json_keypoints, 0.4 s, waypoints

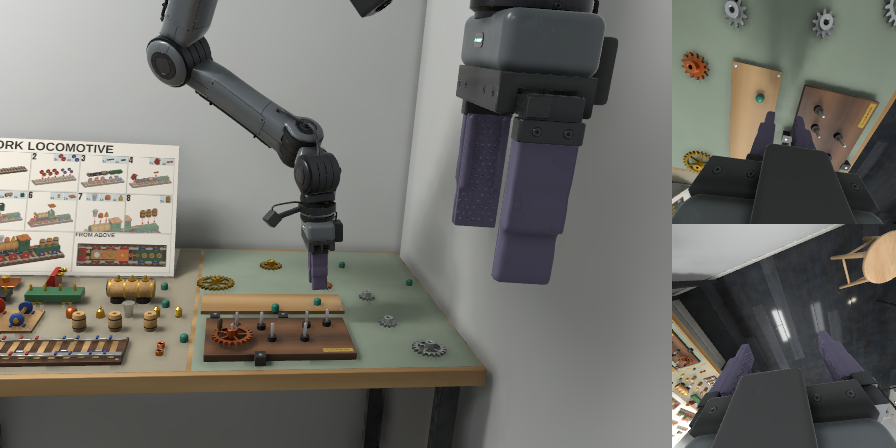R 303 -437 414, 0 0 -100, 0 -100 0, 94. L 212 320 80, 7 2 -100, 17 -98 0, 27. Base. Camera 192 -791 514, 4 96 -28, 100 -2 7
{"right": {"points": [302.7, -437.4, 534.5, 302.7, -380.4, 414.5, 302.7, -494.4, 414.5]}, "left": {"points": [203.4, 318.1, 199.5, 216.1, 297.2, 79.7, 208.0, 343.1, 79.9]}, "base": [0.0, 0.0, 0.000]}

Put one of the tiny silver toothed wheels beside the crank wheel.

{"right": {"points": [302.7, -437.3, 534.5, 302.7, -380.3, 414.5, 302.7, -494.3, 414.5]}, "left": {"points": [321.3, 434.1, 183.0, 324.7, 411.1, 62.9, 318.1, 457.2, 63.0]}}
